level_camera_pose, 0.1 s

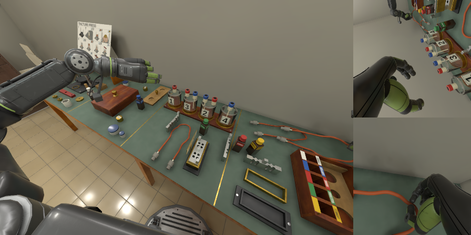R 748 451 268, 0 100 2, 88 -1 47, 0, tips 18 34 107, 19 52 109, 6 45 63, -10 41 57, -22 42 51. L -109 225 463, 38 44 82, -91 2 41, 54, tips 15 -12 124, 24 -81 125, 6 -82 125, -10 -40 66, -21 -39 60. Base. Head 13 45. Camera 510, 0 71 71, 100 0 0
R687613317500600502588499547000t500500500i500500500m500500500r500500500l500500500 L473556366538544582409502541054t500500500i500500500m500500500r500500500l500500500 B500500500 E500500

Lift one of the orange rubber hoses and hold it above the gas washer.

R679603320505600506586493551000t500507496i502492495r500502499 Lt500499500l501500499 E499500
